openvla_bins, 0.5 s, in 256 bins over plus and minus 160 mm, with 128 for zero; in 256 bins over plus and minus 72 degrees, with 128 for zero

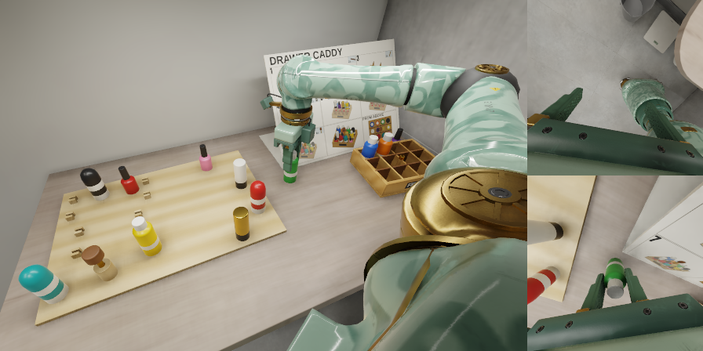R 70 -35 627, 1 75 67, 50 -58 64, 34. L -398 330 64, -1 75 67, 75 -43 50, 110. Base. Head -52 42. Camera 1285, 0 -74 -67

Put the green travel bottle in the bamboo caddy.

128 109 111 128 128 128 55 128 128 128 128 128 128 255 128 128 128 128 128
